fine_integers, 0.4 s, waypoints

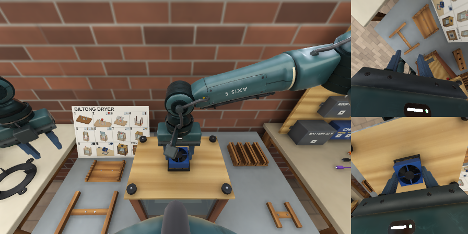R 371 -9 338, 0 0 -100, -1 100 0, 59. L 375 391 360, -1 0 -100, 65 -76 0, 44. Base. Head 0 40. Camera 114 0 709, 77 0 -64, 0 -100 0
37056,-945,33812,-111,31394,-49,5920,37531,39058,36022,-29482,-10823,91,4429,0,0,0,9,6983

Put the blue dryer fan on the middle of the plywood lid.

37052,-1024,32888,-106,31397,-44,5091,37531,39051,36026,-29481,-10822,89,4429,4,2,-3,25,6977
